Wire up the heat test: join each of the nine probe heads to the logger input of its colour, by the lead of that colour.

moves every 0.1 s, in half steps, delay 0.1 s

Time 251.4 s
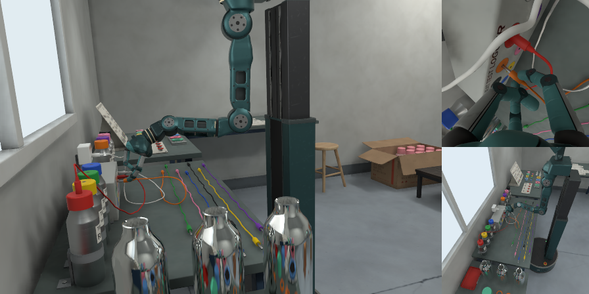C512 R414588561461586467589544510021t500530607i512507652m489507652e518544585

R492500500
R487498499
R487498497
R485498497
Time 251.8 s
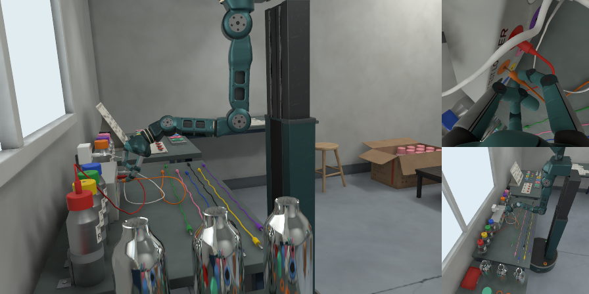C512 R413588561462586467589544510021t500530607i512507652m488507652e516544585

R487498497
R491498498
R493498497500502500500
hold
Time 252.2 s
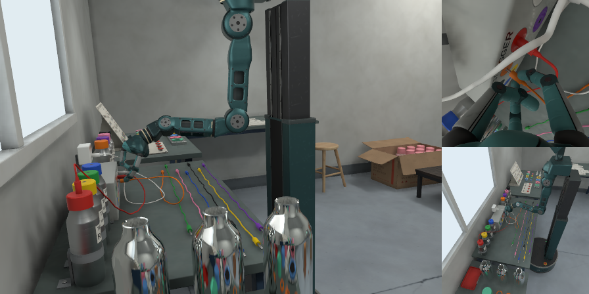C512 R412588561462586467590543510021t500529607i512507652m488507652e515544585

hold
hold
Rt500500499i503502500m497502500
Ri507504500m493504500
Ri509505499m491505499
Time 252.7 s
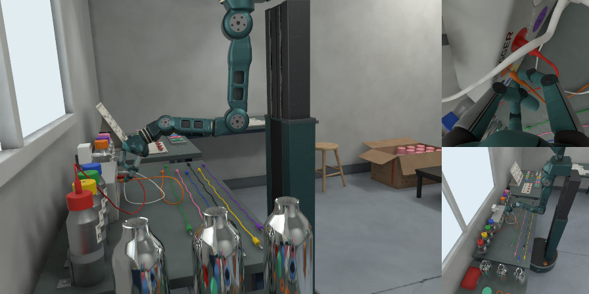C512 R411588561462586467590543510024t500530606i514508652m487508652e515544585

Rt500500501
Ri500500501m500500501
Ri496498501m503498501
hold
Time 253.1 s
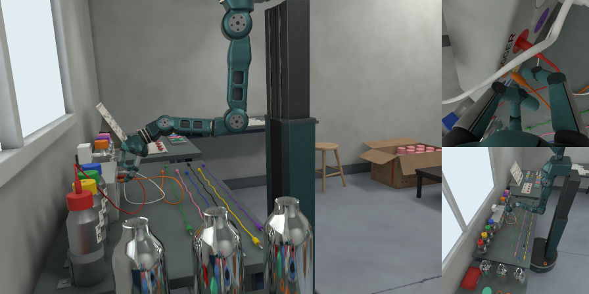C512 R411588560462586467589544510032t500530607i519511652m482511652e515544585

Rm503498500
hold
hold
R513502503i499500501
R524504507
